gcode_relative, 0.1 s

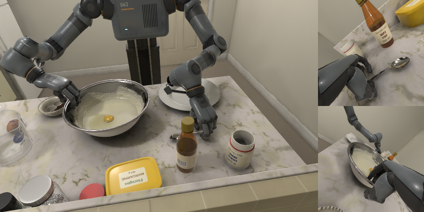R 501 -308 85, 6 20 -98, 31 93 21, 32, tips 17 23 123, 26 71 125, 6 71 124, -15 71 121. L 675 155 0, 7 2 -100, -95 -32 -8, 12, tips 17 -27 107, 26 -67 109, 6 -44 75, -13 -40 67. Camera 1156 -31 519, -79 7 -61, 13 99 -6

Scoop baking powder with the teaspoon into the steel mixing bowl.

T1 G91 G1 X-0.7 Y-0.4 Z0.0 A0.0 B0.0 C0.0 S31.2
T2 G91 G1 X0.5 Y0.0 Z0.1 A0.0 B0.0 C0.0 S13.8
